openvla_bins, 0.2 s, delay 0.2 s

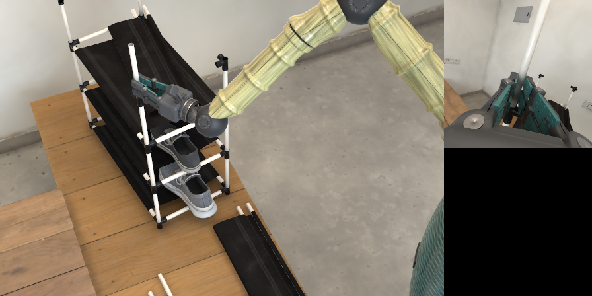R -220 -168 1760, -83 -42 35, 55 -63 54, 13. Camera 1872, -2 -67 -75

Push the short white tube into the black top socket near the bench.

128 128 128 128 129 130 0
